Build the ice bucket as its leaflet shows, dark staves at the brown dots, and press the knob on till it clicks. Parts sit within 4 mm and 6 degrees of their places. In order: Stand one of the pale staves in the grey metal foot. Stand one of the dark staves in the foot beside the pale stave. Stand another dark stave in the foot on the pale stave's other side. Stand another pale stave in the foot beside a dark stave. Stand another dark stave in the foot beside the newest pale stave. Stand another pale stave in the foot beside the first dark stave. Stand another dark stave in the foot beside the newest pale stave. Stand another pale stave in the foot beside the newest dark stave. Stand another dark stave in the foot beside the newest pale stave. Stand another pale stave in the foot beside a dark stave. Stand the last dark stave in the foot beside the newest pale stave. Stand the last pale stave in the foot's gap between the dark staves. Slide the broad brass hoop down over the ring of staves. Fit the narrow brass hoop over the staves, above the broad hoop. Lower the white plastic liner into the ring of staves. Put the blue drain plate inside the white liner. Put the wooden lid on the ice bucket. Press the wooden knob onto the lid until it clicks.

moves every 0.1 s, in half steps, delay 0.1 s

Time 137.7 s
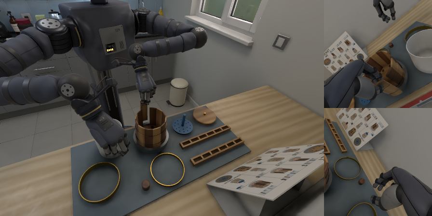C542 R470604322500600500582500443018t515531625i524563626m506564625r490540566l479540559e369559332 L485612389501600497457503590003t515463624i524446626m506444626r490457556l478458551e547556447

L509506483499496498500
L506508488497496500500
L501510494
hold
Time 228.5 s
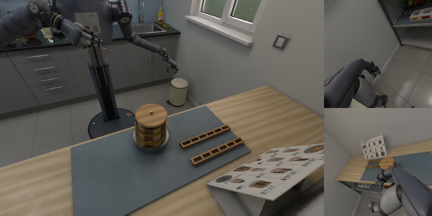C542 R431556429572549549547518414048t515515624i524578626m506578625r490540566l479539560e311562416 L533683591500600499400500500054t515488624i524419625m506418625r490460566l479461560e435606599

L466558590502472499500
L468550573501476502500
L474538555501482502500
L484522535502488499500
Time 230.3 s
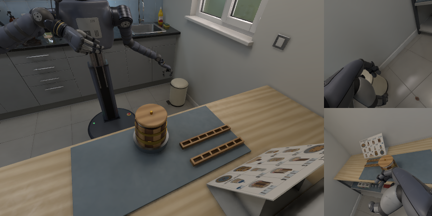C542 R431564429572549549547517414048t515515624i524578626m506578625r490540566l479539560e311568416 L524705612500600500403500477054t515488624i524419625m506418625r490460566l479461560e432616596

R500550500e497546502 L500550500e503544498
R500550500e497546502 L500550500e504544499
R500546500e498546501 L500546500e502544499
R500544500e498544501 L500544500e502542499
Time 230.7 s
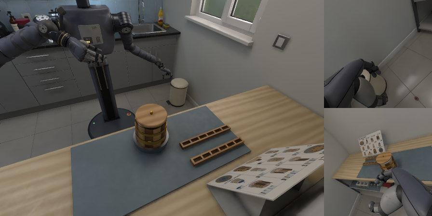C542 R431574429572549549547518414048t515515624i524578626m506578625r490540566l479539560e311578416 L524714612500600500403500477054t515488624i524419625m506418625r490460566l479461560e433625596

R500538500e500540500 L500540500e500540500
R500538500e500540500 L500538500e498540501
R500540500e500540500 L498538501e497542500
R500542500e498542501 L498542501e500542500
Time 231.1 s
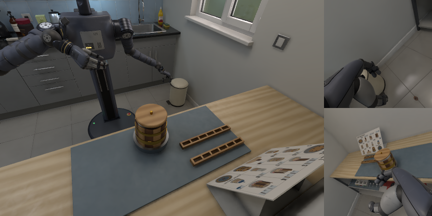C542 R431584429572549549547518414048t515515624i524578626m506578625r490540566l479539560e311587417 L524724612500600500403500477054t515488624i524419625m506418625r490460566l479461560e433634595

R500540500e500540500 L500540500e500540500
R500542500e500542500 L500542500e500540500
R500540500e500542500 L500540500e500542500
R500538500e500540500 L500540500e500542500
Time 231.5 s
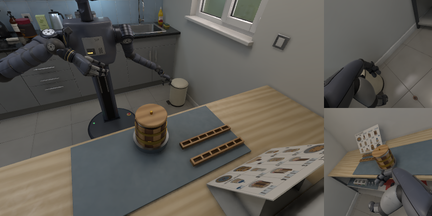C542 R431593429572549549547518414048t515515624i524578626m506578625r490540566l479539560e311596417 L524733612500600500403500477054t515488624i524419625m506418625r490460566l479461560e433643595

R500540500e500540500 L500542500e500542500
R500542500e500542500 L500542500e500542500
R500542500e500542500 L502540499e500542500
R500542500e498542501 L500542500e500542500
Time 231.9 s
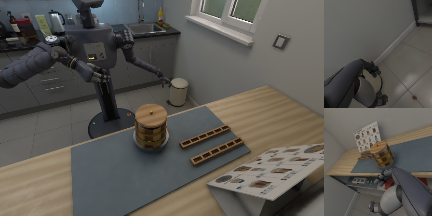C542 R431602429572549549547518414048t515515624i524578626m506578625r490540566l479539560e311605417 L524742612500600500403500477054t515488624i524419625m506418625r490460566l479461560e433652595

R500542500e498542501 L500542500e500542500
R500540500e500542500 L500540500e500542500
R500540500e500542500 L500538500e498540501
R500542500e498542501 L500542500e500542500
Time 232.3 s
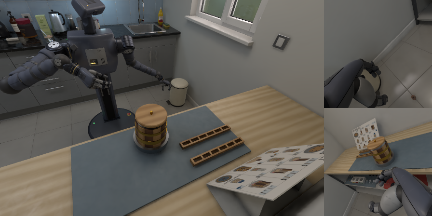C542 R431611429572549549547517414048t515515624i524578626m506578625r490540566l479539560e311615417 L524751612500600500403500477054t515488624i524419625m506418625r490460566l479461560e433661595

R500542500e498542501 L500542500e500542500
R500540500e500540500 L500540500e500542500
R500542500e498542501 L500542500e500540500
R500540500e498542501 L500540500e500540500
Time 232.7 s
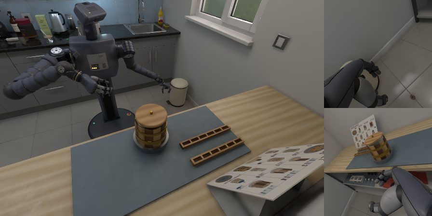C542 R431620429572549549547517414048t515515624i524578626m506578625r490540566l479539560e311624417 L524760612500600500403500477054t515488624i524419625m506418625r490460566l479461560e433670595

R500538500e500540500 L500538500e498540501
R500540500e500540500 L498540501e497542500
R500542500e498542501 L498542501e500542500
R500540500e498542501 L500542500e500540500
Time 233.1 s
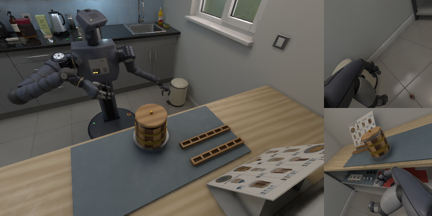C542 R431629429572549549547518414048t515515624i524578626m506578625r490540566l479539560e311632416 L524769612500600500403500477054t515488624i524419625m506418625r490460566l479461560e433679595

R500540500e498540501 L502540499e500540500
R498540501e500540500 L500538500e500540500
R500540500e498540501 L500540500e500540500
R500540500e500540500 L500542500e500540500
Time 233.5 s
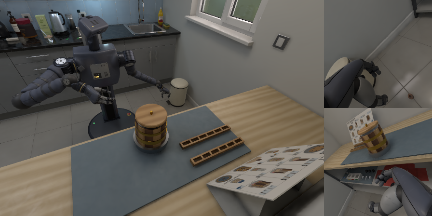C542 R431638429572549549547518414048t515515624i524578626m506578625r490540566l479539560e311641417 L524778612500600500403500477054t515488624i524419625m506418625r490460566l479461560e433688595

R500540500e500540500 L500540500e500542500
R500540500e500542500 L500538500e497542500
R500542500e500542500 L499542498e500542500
R500540500e500542500 L500540500e500540500
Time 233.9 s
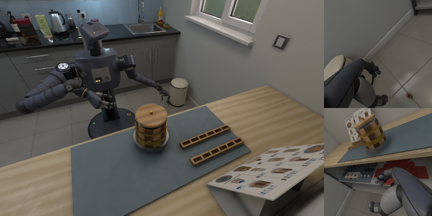C542 R431647429572549549547517414048t515515624i524578626m506578625r490540566l479539560e311650416 L524787612500600500403500477054t515488624i524419625m506418625r490460566l479461560e433697595

R500536500e500538500 L500536500e498540501
R500532500e502536499 L500532500e494538502
R499526498e502530499 L500526500e494534502
R500518500e500522500 L500518500e498524501
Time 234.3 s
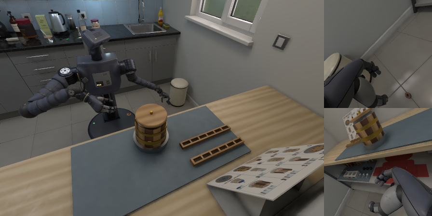C542 R431654429572549549547518414048t515515624i524578626m506578625r490540566l479539560e311659416 L524795612500600500403500477054t515488624i524419625m506418625r490460566l479461560e432706596

R500512500e500514500 L500512500e500514500
R500508500
L500504500
hold
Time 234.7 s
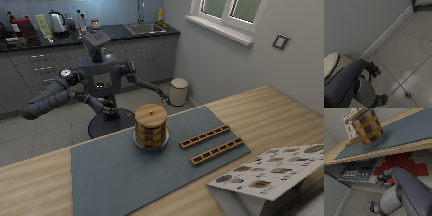C542 R431656429572549549547517414048t515515624i524578626m506578625r490540566l479539560e312662416 L524796612500600500403500477054t515488624i524419625m506418625r490460566l479461560e432709596

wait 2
R498502501 L500502500
R498508501e498508501 L500508500e500508500
R500518500e500518500 L500518500e500518500
R502528499e500528500 L500528500e498530501
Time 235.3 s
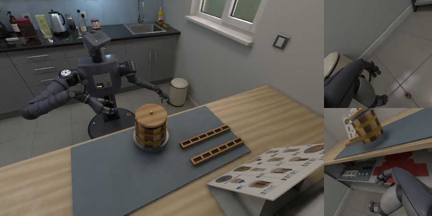C542 R431657429572549549547517414048t515515624i524578626m506578625r490540566l479539560e311662416 L524797612500600500403500477054t515488624i524419625m506418625r490460566l479461560e432710596

R500536500e500538500 L500536500e500538500
R500546500e498544501 L500546500e503542500
R500554500e497548502 L500554500e506544498
R500550500e498546501 L500550500e504544499
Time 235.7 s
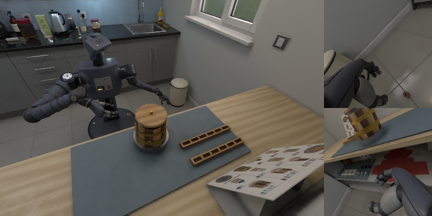C542 R431665429572549549547518414048t515515624i524578626m506578625r490540566l479539560e311670416 L524805612500600500403500477054t515488624i524419625m506418625r490460566l479461560e432717596

R500544500e498544501 L500544500e502544499
R500538500e500542500 L500538500e497542500
R500540500e500542500 L500540500e500542500
R500542500e500542500 L498542501e500542500
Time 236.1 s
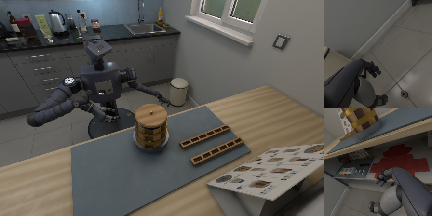C542 R431675429572549549547518414048t515515624i524578626m506578625r490540566l479539560e311680417 L524815612500600500403500477054t515488624i524419625m506418625r490460566l479461560e433727595

R500544500e500542500 L500544500e502542499
R500540500e500540500 L500542500e500540500
R500538500e500538500 L500538500e498540501
R500540500e500540500 L500538500e498542501
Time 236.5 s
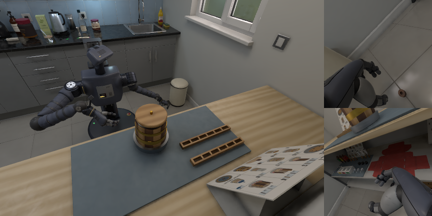C542 R431683429572549549547518414048t515515624i524578626m506578625r490540566l479539560e311689417 L524824612500600500403500477054t515488624i524419625m506418625r490460566l479461560e433736595

R500542500e500544500 L500542500e500542500
R500542500e500544500 L500544500e502542499
R500540500e500542500 L500542500e500542500
R500542500e500542500 L500542500e500542500
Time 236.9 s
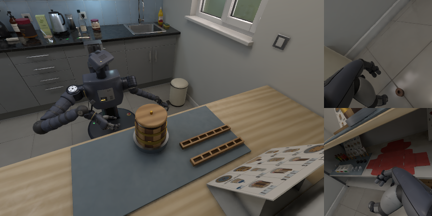C542 R431693429572549549547518414048t515515624i524578626m506578625r490540566l479539560e311698417 L524834612500600500403500477054t515488624i524419625m506418625r490460566l479461560e433745595

R500540500e500540500 L500540500e498542501
R500542500e500542500 L500542500e500542500
R500542500e500542500 L500540500e500542500
R500542500e500542500 L500540500e500542500
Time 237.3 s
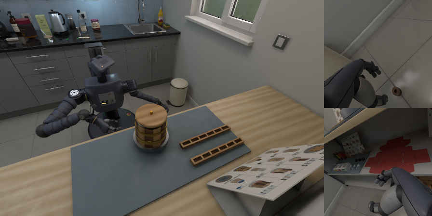C542 R431702429572549549547518414048t515515624i524578626m506578625r490540566l479539560e311707417 L524843612500600500403500477054t515488624i524419625m506418625r490460566l479461560e433754596

R500538500e500540500 L500538500e497542500
R500528500e502534499 L500530500e494538502
R500518500e502522499 L500518500e494526502
L500508500
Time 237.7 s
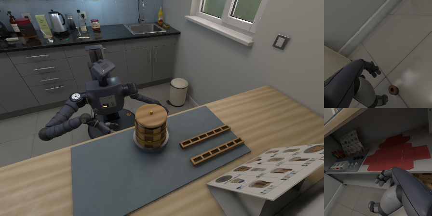C542 R431710429572549549547517414048t515515624i524578626m506578625r490540566l479539560e311716416 L524851612500600500403500477054t515488624i524419625m506418625r490460566l479461560e432763596

hold
hold
hold
hold
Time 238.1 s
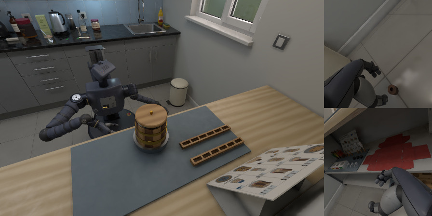C542 R431711429572549549547517414048t515515624i524578626m506578625r490540566l479539560e311717416 L524852612500600500403500477054t515488624i524419625m506418625r490460566l479461560e432764596

L500526500t500498500i500502500m500503500
L498550501t500494499l500500499
L497562500t500498500m500502500l500499500
L497562500
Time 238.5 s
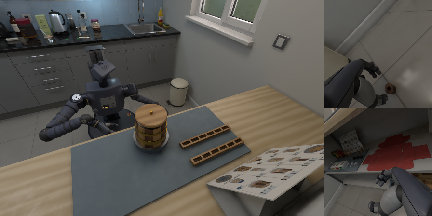C542 R431711429572549549547518414048t515515624i524578626m506578625r490540566l479539560e311717416 L524859612500600500403500477049t515485624i524420625m506421626r490460566l479461559e435765595

L499562498
L497556502
L500538503l500501500
L500520503
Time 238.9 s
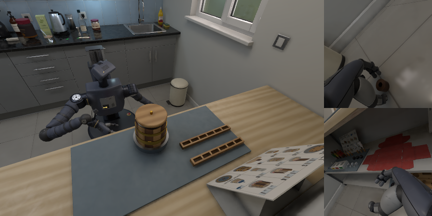C542 R431711429572549549547518414048t515515624i524578626m506578625r490540566l479539560e311717416 L523871612500600500403500477050t515486624i524421625m506421626r490460566l479460560e445766593

hold
L498502501
hold
Lt500495500i500505500m500505500
hold
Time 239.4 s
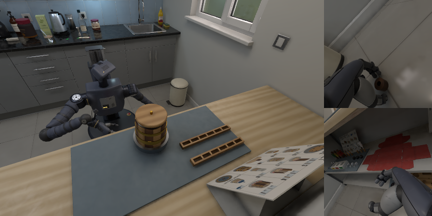C542 R431711429572549549547518414048t515515624i524578626m506578625r490540566l479539560e311717416 L523873613500600500403500477050t515486624i524421625m506421626r490460566l479461560e449766594

Lt500495500i500505500m500505500
Lt500496500i500505500m500505500
Lt500496500i500505500m500505500
Lt500496500i500505500m500505500
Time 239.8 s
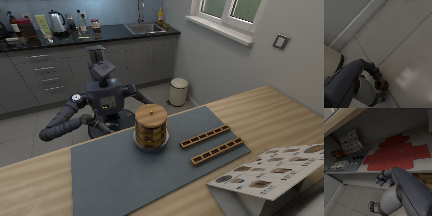C542 R431711429572549549547518414048t515515624i524578626m506578625r490540566l479539560e311717416 L523873613500600500403500477040t515481624i524426625m506426625r490460566l479461560e449766594

Lt500496500i500505500m500505500
Lt500495500i500505500m500505500
Lt500495500i500505500m500505500
Lt500500499i499500500m500506500
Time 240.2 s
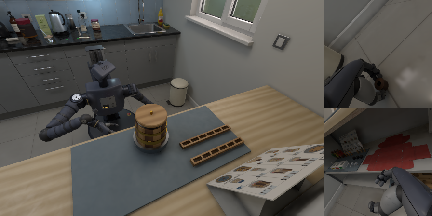C542 R431711429572549549547518414048t515515624i524578626m506578625r490540566l479539560e311717416 L523873613500600500403500477028t515476625i524432625m506433626r490460566l479461560e449766594

Lt500496499i499502499m500502499
Lt501490498i499504499m500503498r500500498l500499498
Lt501487498i500505499m500503498r500500497l501500497
Lt501490498i500504499l501499497
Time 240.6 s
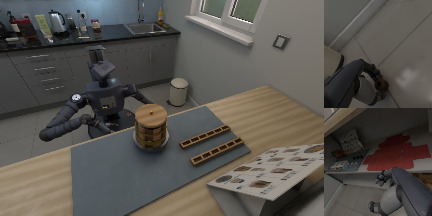C542 R431711429572549549547518414048t515515624i524578626m506578625r490540566l479539560e311717416 L523873613500600500403500477026t515475624i523434625m506435625r490460566l479461559e449766594

L502490499t501490498i499505499r500500497l501499497
L502472499r500500497
L499452498r500500497l500500498
L498432501r500500497l500500498
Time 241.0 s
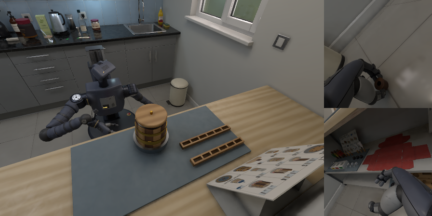C542 R431711429572549549547518414048t515515624i524578626m506578625r490540566l479539560e311717416 L524870612500600500403500477025t515474624i523433625m506435625r490460562l479460555e445767593

L500424503
L500430503t500489497i500506498m500505498r500499497l500499498
L500450500t500487497i500507498m500506498l500499498
L500474500
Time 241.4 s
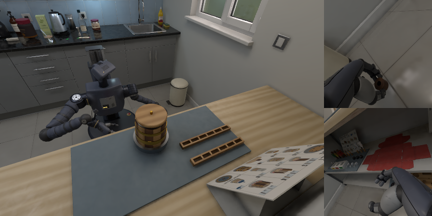C542 R431711429572549549547518414048t515515624i524578626m506578625r490540566l479539560e311717416 L523855613500600500403500477025t515474624i523433625m506435625r491460559l479460553e433765595

L502490499t501486496i499507498r499499499l500499499
Lr499499499l500499499
Lm500507497
Lr500499499
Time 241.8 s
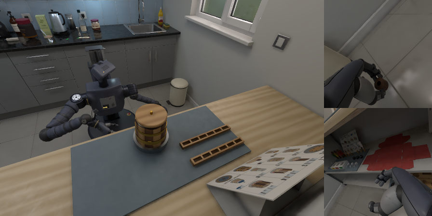C542 R431711429572549549547518414048t515515624i524578626m506578625r490540566l479539560e311717416 L524851613500600500403500477024t515474624i524434625m506435625r490459557l478458551e432764596

hold
hold
R500494500 L500494500
R500486500e500488500 L500486500e498492497
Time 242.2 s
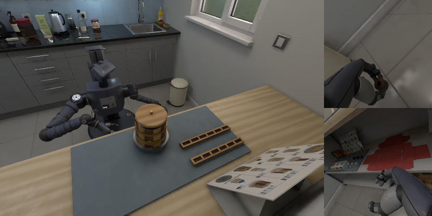C542 R431711429572549549547518414048t515515624i524578626m506578625r490540566l479539560e311717416 L523851613500600500403500477024t515474624i524434625m506435625r490458556l478458551e432764596

R500480500e498480501 L498480501e499482496
R500474500e498474501 L500476500e500474497
R500470500e498470501 L499470498e502468499
R500462500e498462501 L499462498e502462499
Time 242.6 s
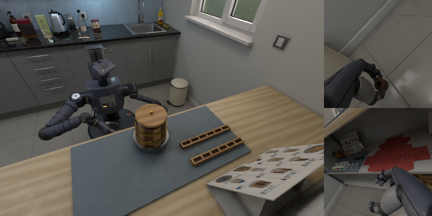C542 R431707429572549549547517414048t515515624i524578626m506578625r490540566l479539560e311713416 L523847613500600500403500477024t515474624i524434625m506435625r490458556l478458551e431760596

R500456500e500456500 L500456500t502486497r500499500e500456500
R500452500e500454500 L500452500e498456501
R500446500e502452499 L500446500e495454504
R500450500e502454499 L500450500e497456502
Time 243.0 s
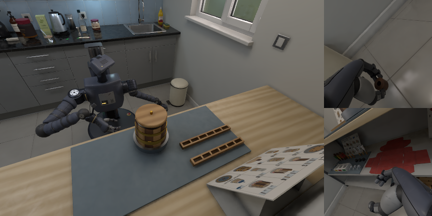C542 R431698429572549549547518414048t515515624i524578626m506578625r490540566l479539560e312703416 L523838613500600500403500477024t515474624i524434625m506435625r490457556l478458551e431751595

R500458500e500458500 L500456500e500458500
R500458500e500458500 L500458500e500458500
R498456501e500458500 L500458500e500458500
R500456500e500458500 L500458500e500458500
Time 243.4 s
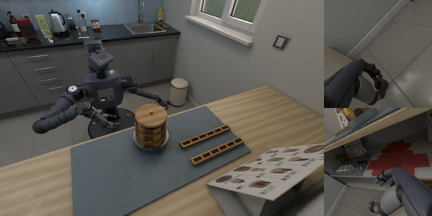C542 R431688429572549549547518414048t515515624i524578626m506578625r490540566l479539560e312694416 L523828613500600500403500477024t515474624i524434625m506435625r490457556l478458551e430742596

R500462500e498460501 L500460500e502458499
R500460500e498458501 L500460500e500458500
R500456500e500458500 L500456500e498458501
R500458500e500458500 L500456500e498458501
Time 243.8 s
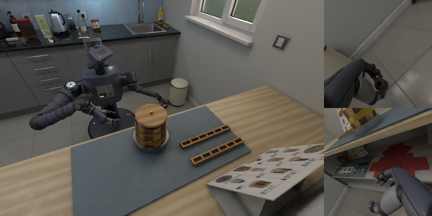C542 R431678429572549549547518414048t515515624i524578626m506578625r490540566l479539560e312685416 L523819613500600500403500477024t515474624i524434625m506435625r490457556l478458551e431733596

R500460500e498460501 L500460500e500458500
R500458500e500458500 L500460500e500458500
R500458500e500460500 L500458500e500458500
R500460500e500460500 L500458500t502486496m500506498e500458500
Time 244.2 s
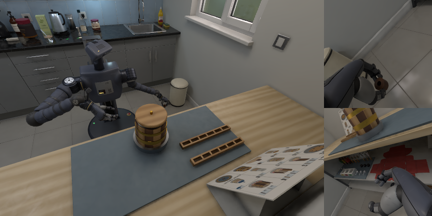C542 R431669429572549549547517414048t515515624i524578626m506578625r490540566l479539560e312676416 L523809613500600500403500477024t515474624i524434625m506435625r490457556l478458551e430724596

R500460500e498460501 L500460500e502460499
R500456500e500458500 L500458500e500458500
R500458500e500458500 L500458500e500458500
R500460500e498458501 L500460500e500458500
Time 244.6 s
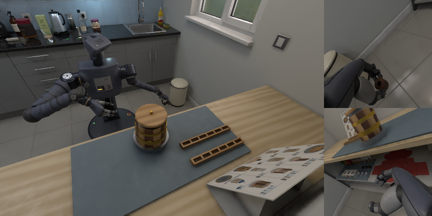C542 R431660429572549549547518414048t515515624i524578626m506578625r490540566l479539560e312667416 L523800613500600500403500477024t516474624i524434625m507435625r490457556l478458551e430715596

R500458500e498458501 L500458500e500458500
R500456500e500458500 L500456500e500458500
R500456500e500458500 L500456500e498458501
R500460500e500460500 L500458500e500460500
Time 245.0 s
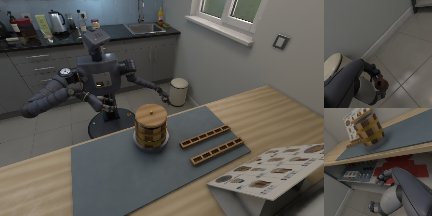C542 R431652429572549549547517414048t515515624i524578626m506578625r490540566l479539560e312657416 L523792613500600500403500477024t516474624i524434625m507435625r490457556l478458551e430705596

R500462500e498460501 L500460500e500460500
R500460500e498460501 L500460500e500458500
R500456500e500458500 L500458500e500458500
R500458500e498460501 L500460500e502458499
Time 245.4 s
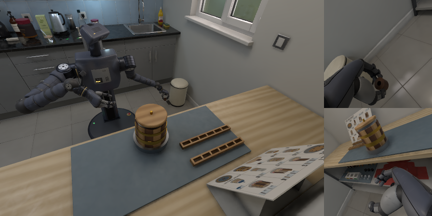C542 R431642429572549549547518414048t515515624i524578626m506578625r490540566l479539560e312648416 L523782613500600500403500477024t516474624i524434625m507435625r490457556l478458551e430696596

R500458500e498458501 L500458500e500456500
R500456500e498456501 L500454500e498456501
R498458501e498458501 L500456500e500458500
R500458500e498458501 L500460500e500458500
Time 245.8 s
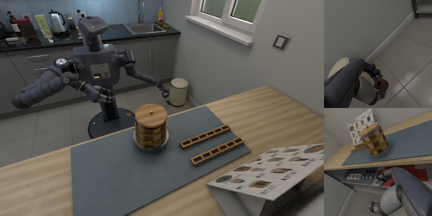C542 R431633429572549549547517414048t515515624i524578626m506578625r490540566l479539560e312639416 L523773613500600500403500477024t516474624i524434625m507435625r490457556l478458551e430687596

R500460500e500458500 L500460500e501458502
R500458500e500460500 L500458500e500458500
R500456500e500458500 L500456500e500458500
R500458500e500458500 L500458500e500458500
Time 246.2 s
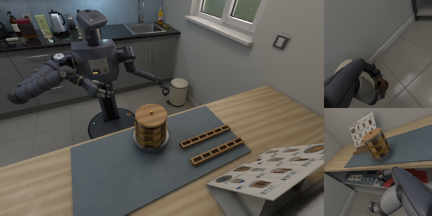C542 R431624429572549549547518414048t515515624i524578626m506578625r490540566l479539560e312630416 L523764613500600500403500477024t516474624i524434625m507435625r490457556l478458551e431678596

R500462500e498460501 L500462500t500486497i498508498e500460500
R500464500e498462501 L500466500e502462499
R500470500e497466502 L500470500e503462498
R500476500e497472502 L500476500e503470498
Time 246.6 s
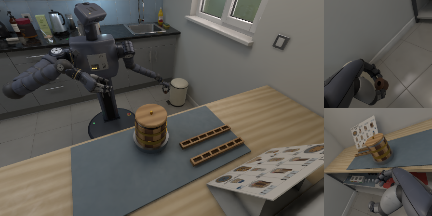C542 R431615429572549549547517414048t515515624i524578626m506578625r490540566l479539560e312621416 L523756613500600500403500477024t516474624i523434625m507435625r490457556l478458551e431669596

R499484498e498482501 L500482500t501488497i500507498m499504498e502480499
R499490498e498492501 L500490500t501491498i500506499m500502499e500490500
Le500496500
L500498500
